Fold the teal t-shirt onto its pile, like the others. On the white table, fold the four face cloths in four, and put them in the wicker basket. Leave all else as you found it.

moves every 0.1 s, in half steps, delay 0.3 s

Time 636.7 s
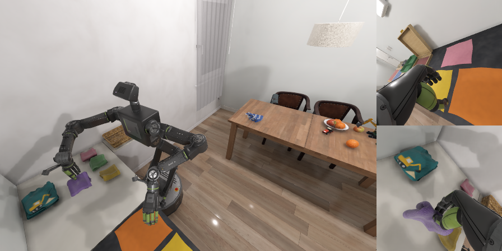C536 R301707391522597488415525545007t518538623i521560626m504559625r487554622l472556609e287648457 L445704330499599486505514599051t515486624i521420625m504420625r487420622l472418610e512641399

hold
hold
hold
hold
hold
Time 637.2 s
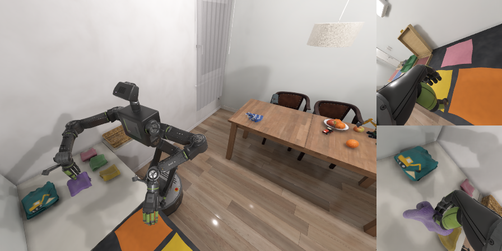C536 R301707391522597488414525545007t518538623i521560626m504559625r487554622l472556609e287648457 L445704330499599486505514599051t515486624i521420625m504420625r487420622l472418610e512641399

hold
hold
hold
R500490504500496500500
R500482507500492500500
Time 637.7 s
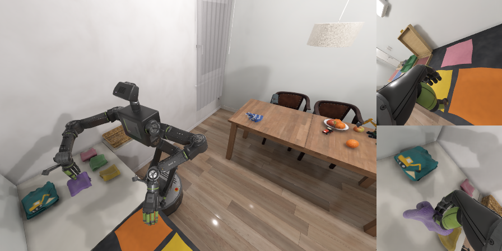C536 R301707391522597488415525545007t518538623i521560626m504559625r487554622l472556609e287648457 L445704330499599486505514599051t515486624i521420625m504420625r487420622l472418610e512641399

R501472510498486499500
R501466510498482499500e493470512
R500464512500482500500e495460509
R502462513500482500500r500499500e495462513
R503462511500482500500e495472513
R502466513500482500500
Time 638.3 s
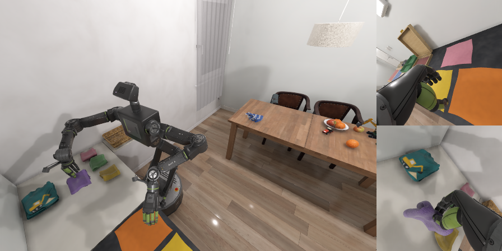C536 R302702392524597490411526537007t518538623i521560626m504559625r487554622l472556609e286645459 L445704330499599486505514599051t515486624i521420625m504420625r487420622l472418610e512641399

R500462512500480500500
R502466513500480500500
R501470510500486500500
R500478507500490500500
R501488505
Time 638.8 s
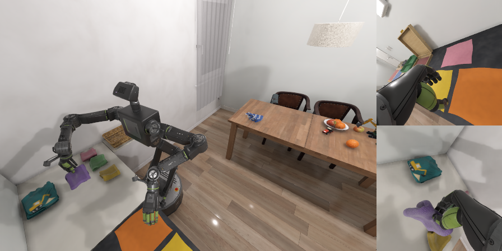C536 R302693395524597495406525521006t519539623i521560626m504559625r487554622l472556609e284637463 L445704330499599486505514599051t515486624i521420625m504420625r487420622l472418610e512641399

R500494504
hold
hold
hold
hold
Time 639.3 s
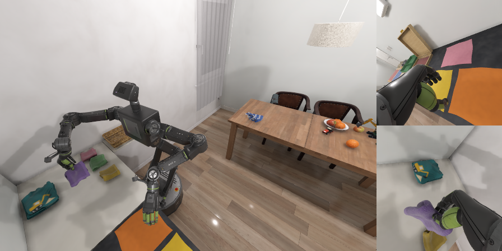C536 R303688396525597497404525513006t520539623i521561626m504559625r487554622l472556609e284635465 L445704330499599486505514599051t515486624i521420625m504420625r487420622l472418610e512641399

hold
B500500498
B501500492
B503500481
B505501468
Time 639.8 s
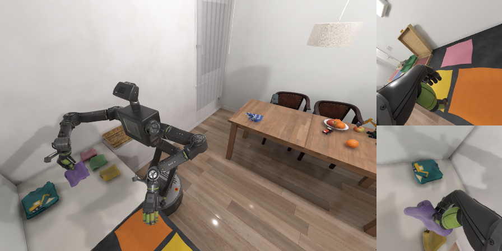C536 R302688396525597497404525514006t520539623i521561626m504559625r487554622l472556609e284635465 L445704330499599486505514599051t515486624i521420625m504420625r487420622l472418610e512641399

B506501457
R499500502 B507501448
B509501439
B510501432
B510501426
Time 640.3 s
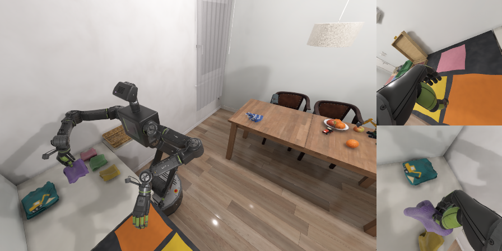C536 R295688404524597495406525522006t520539623i521560626m504559625r487554622l472556609e282635474 L431704326498599486513514598051t515486624i521420625m504420625r487420622l472418610e504641388

B511501423
Rt499518493l500499500 B512501421
B512501421
B511501422
B510501425
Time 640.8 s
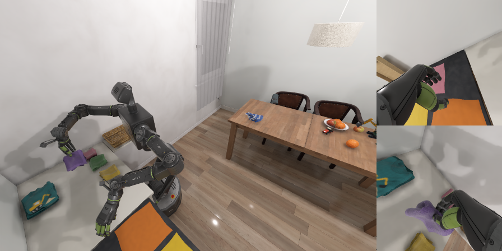C536 R277688430522597489414525545006t519539623i521560626m504559625r487554622l472556609e282635501 L388704320494599487538514592051t515486624i521420625m504420625r487420622l472418610e475641361

B509501431
B509501438
Rm500493497 B508500446
B507500455
Rr501499500 B505501466
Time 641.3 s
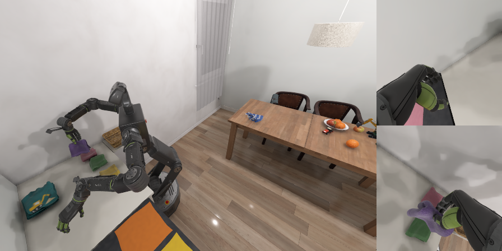C536 R265688463518597483430525567006t518539624i521560626m505559625r487554622l472555609e290635530 L341704326491599489562514577051t515486624i521420625m504420625r487420622l472418610e436641341

B503501478
B501500489
hold
hold
hold
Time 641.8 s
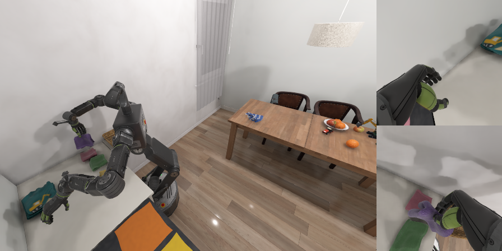C536 R262688482515597480442525577006t517538624i521560626m504559625r488554622l472555609e297635544 L317704335490599491573514567051t515486624i521420625m504420625r487420622l472418610e413641336

hold
hold
hold
hold
hold
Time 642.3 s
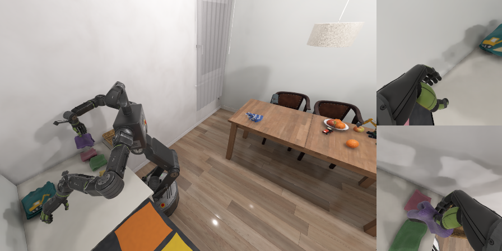C536 R263688482515597480442525577006t517538624i521560626m504559625r488554622l472555609e298635544 L316704335489599491573514567051t515486624i521420625m504420625r487420622l472418610e412641335

hold
hold
hold
hold
hold
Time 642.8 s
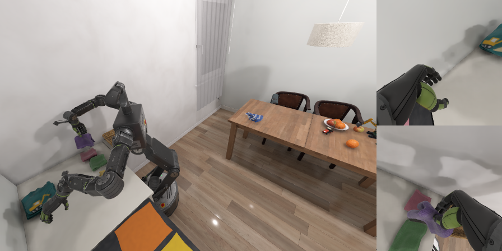C536 R263688482515597480442525577006t517538624i521560626m504559625r488554622l472555609e298635544 L316704335489599491573514567051t515486624i521420625m504420625r487420622l472418610e412641336

hold
hold
hold
hold
R508496514500494500500
